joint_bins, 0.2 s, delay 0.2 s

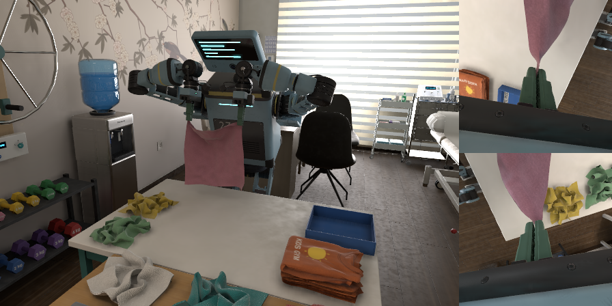R joints 132 37 -79 120 105 -100 -2, 394 -128 1159, 20 0 -98, 98 -3 20, 2. L joints 131 33 -79 118 103 -100 -4, 401 105 1159, 21 -1 -98, -98 2 -21, 2. Torso joints 450. Base. Camera 1663 506 1420, -90 -32 -28, -34 94 2

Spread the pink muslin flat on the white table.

128 129 128 129 128 128 128 0 128 127 128 128 128 128 129 0 128 124 150 127
